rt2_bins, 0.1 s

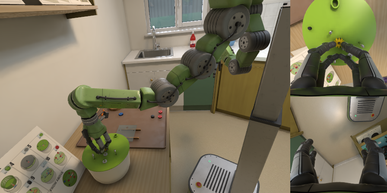R 251 -384 138, 0 0 -100, 0 100 0, 126, tips 18 -74 147, 18 74 147, -18 74 147, -18 -74 147. L 412 642 150, 0 0 -100, -99 -15 0, 11, tips 18 13 148, 18 -14 148, -18 -5 146, -18 7 146. Base. Camera -73 861 647, 58 -65 -49, -79 -61 -12

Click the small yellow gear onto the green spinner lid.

0 128 128 128 128 128 128 0 128 128 128 128 128 128 128 128 128 128 128 128 127 128 126 128 128 128 255 128 128 128 128 128 128 128 128 128 128 128 128 128 128 128
